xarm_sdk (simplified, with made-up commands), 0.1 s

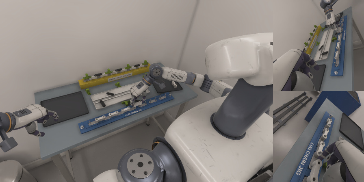R 500 -40 51, -1 -1 -100, 4 100 -1, 36, tips 14 12 124, 15 80 125, 7 45 63, -10 43 56, -22 41 51. L 420 410 201, 13 -22 -97, -49 84 -26, 34, tips 15 -13 124, 15 -80 125, 7 -43 74, -10 -40 66, -22 -39 60. Base. Camera -21 321 712, 62 -41 -67, -49 -87 8
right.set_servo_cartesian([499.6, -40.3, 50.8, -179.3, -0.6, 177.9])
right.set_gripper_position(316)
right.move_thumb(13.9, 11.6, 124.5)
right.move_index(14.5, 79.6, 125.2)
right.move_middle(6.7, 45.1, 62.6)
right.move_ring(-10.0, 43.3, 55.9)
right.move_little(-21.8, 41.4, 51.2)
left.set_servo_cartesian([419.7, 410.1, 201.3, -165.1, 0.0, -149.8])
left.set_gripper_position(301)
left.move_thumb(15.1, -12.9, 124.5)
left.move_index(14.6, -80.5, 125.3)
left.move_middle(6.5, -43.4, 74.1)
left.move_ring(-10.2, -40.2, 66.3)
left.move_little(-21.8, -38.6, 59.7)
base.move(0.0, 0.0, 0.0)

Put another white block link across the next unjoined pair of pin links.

right.set_servo_cartesian([499.6, -40.3, 40.6, -179.3, -0.4, 178.0])
right.set_gripper_position(183)
right.move_thumb(14.3, 20.7, 124.1)
right.move_index(15.9, 71.1, 124.6)
right.move_middle(6.7, 44.3, 63.1)
right.move_ring(-10.2, 43.5, 55.6)
right.move_little(-21.0, 40.6, 51.2)
left.set_servo_cartesian([419.7, 410.3, 201.2, -165.1, 0.0, -149.8])
left.set_gripper_position(305)
left.move_thumb(14.4, -12.3, 124.5)
left.move_index(14.6, -80.6, 125.3)
left.move_middle(6.5, -43.4, 74.2)
left.move_ring(-10.3, -40.2, 66.3)
left.move_little(-21.5, -38.6, 59.9)
base.move(0.0, 0.1, 0.0)
